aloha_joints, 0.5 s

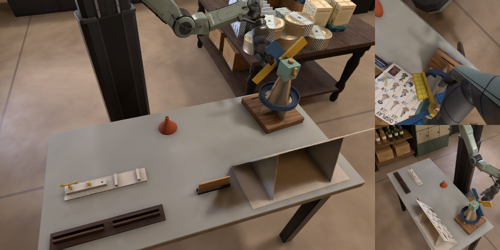R joints -77 34 67 -52 -95 -99, 434 529 258, 98 -20 -2, -1 3 -100, 68, tips 20 -3 149, 20 116 151, 8 52 90, -13 48 79. Torso joints 714. Camera 1079 -274 876, -58 35 -74, 51 86 0
[-1.346, 0.601, 1.170, -0.908, -1.657, -1.724, 0.59, 0.020, -0.003, 0.149, 0.020, 0.116, 0.151, 0.008, 0.052, 0.090, -0.013, 0.048, 0.079, 0.714]

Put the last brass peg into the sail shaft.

[-1.269, 0.346, 1.625, -0.815, -1.763, -1.636, 0.36, 0.020, 0.018, 0.149, 0.020, 0.102, 0.150, 0.008, 0.052, 0.089, -0.013, 0.048, 0.080, 0.714]
